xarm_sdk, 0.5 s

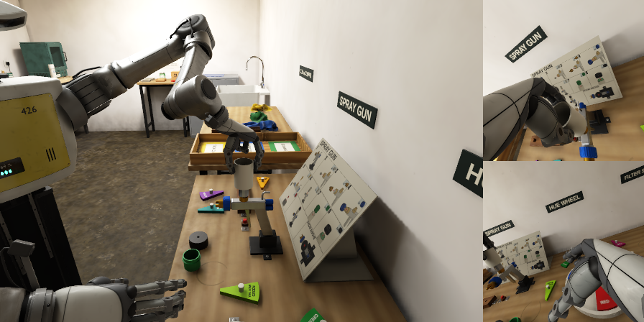R 615 -61 200, -8 84 -53, 97 18 13, 104, tips 9 -10 133, 25 112 135, 7 113 135, -11 113 131. L 603 307 276, 1 2 -100, -60 -80 -2, 46, tips 13 -19 134, 25 -81 135, 6 -81 135, -11 -47 60. Base. Camera 938 -295 596, -45 80 -40, 87 49 -1
right.set_servo_cartesian([615.5, -61.4, 199.7, 165.9, -56.6, 112.4])
right.set_gripper_position(850)
right.move_thumb(8.8, -10.0, 133.1)
right.move_index(24.9, 112.3, 134.9)
right.move_middle(6.5, 112.7, 135.3)
right.move_ring(-11.4, 113.1, 131.3)
left.set_servo_cartesian([603.1, 307.0, 276.0, -179.1, 0.3, -37.1])
left.set_gripper_position(379)
left.move_thumb(13.4, -18.9, 133.8)
left.move_index(25.5, -81.3, 135.3)
left.move_middle(6.5, -81.3, 135.0)
left.move_ring(-10.7, -46.9, 60.2)
base.move(0.0, 0.0, 0.0)

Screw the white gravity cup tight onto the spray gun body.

right.set_servo_cartesian([615.6, -60.7, 199.7, 166.0, -56.6, 112.3])
right.move_thumb(8.8, -9.9, 133.1)
right.move_index(24.9, 112.2, 134.9)
right.move_middle(6.5, 112.7, 135.4)
right.move_ring(-11.4, 113.0, 131.4)
left.set_servo_cartesian([603.3, 308.3, 274.2, -179.3, 0.9, -98.6])
left.set_gripper_position(256)
left.move_thumb(13.5, -36.5, 130.8)
left.move_index(24.5, -72.3, 134.3)
left.move_middle(6.4, -73.8, 133.1)
left.move_ring(-10.7, -47.0, 60.2)
